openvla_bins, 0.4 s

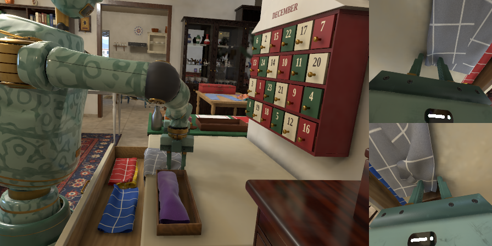R -30 162 915, -5 98 21, 100 6 -1, 35. L -39 109 1154, -5 98 21, -100 -4 -8, 36. Base. Camera 1118, 6 -98 -21

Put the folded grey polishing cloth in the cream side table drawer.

129 129 128 128 128 129 47 128 128 128 128 128 129 46 128 128 128
